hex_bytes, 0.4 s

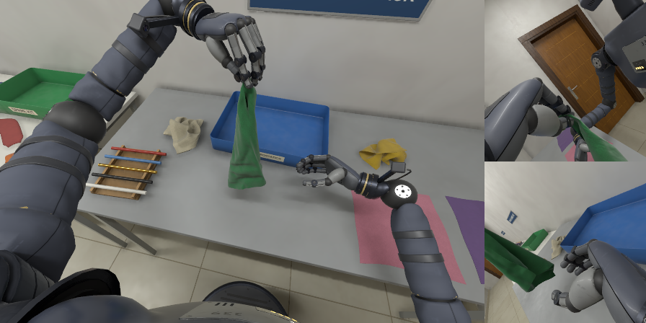R 173 452 308, -97 21 -13, -13 1 99, 40, tips 15 19 124, 21 74 125, 4 74 125, -13 75 122, -28 77 109. L 11 191 334, 49 75 -45, -55 66 51, 0, tips 14 -41 125, 21 -51 126, 4 -48 126, -13 -47 122, -27 -49 110. Base. Head 10 52. Camera 642, 0 79 61, 100 0 0

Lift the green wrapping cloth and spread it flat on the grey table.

80080080080080080095A8008008008008008008008008008008008008008008008028047FF800800800FFF800800800800800800800800800800800800800800800800800800800800
